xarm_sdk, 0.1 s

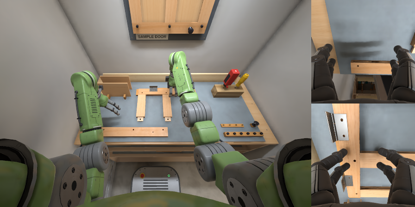R 628 -114 82, 0 0 -100, -100 -4 0, 65, tips 18 -41 146, 18 40 146, -18 40 147, -18 -40 147. L 453 299 105, 1 0 -100, 0 -100 0, 126, tips 18 74 147, 18 -74 147, -18 -74 147, -18 74 147. Base. Head 0 56. Camera 103 1 706, 56 0 -83, 0 -100 0
right.set_servo_cartesian([628.2, -114.2, 81.9, -179.7, 0.1, -87.5])
right.set_gripper_position(438)
right.move_thumb(18.4, -40.9, 146.5)
right.move_index(18.4, 40.0, 146.3)
right.move_middle(-18.4, 39.8, 146.7)
right.move_ring(-18.4, -40.1, 146.6)
left.set_servo_cartesian([453.1, 298.6, 105.2, -179.9, -0.4, 0.0])
left.set_gripper_position(850)
left.move_thumb(18.4, 73.9, 146.6)
left.move_index(18.4, -74.1, 146.5)
left.move_middle(-18.4, -74.1, 146.5)
left.move_ring(-18.4, 74.2, 146.8)
base.move(0.0, 0.0, 0.0)
head.move(-0.1, 56.0)

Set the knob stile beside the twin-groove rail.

right.set_servo_cartesian([589.5, -78.4, 80.9, -180.4, 0.1, -87.6])
right.set_gripper_position(511)
right.move_thumb(18.4, -45.3, 146.4)
right.move_index(18.4, 45.5, 146.1)
right.move_middle(-18.4, 46.1, 146.6)
right.move_ring(-18.4, -45.5, 146.4)
left.set_servo_cartesian([453.7, 298.6, 103.6, -179.9, 0.0, 0.1])
left.move_thumb(18.4, 74.0, 146.6)
left.move_ring(-18.4, 74.1, 146.8)
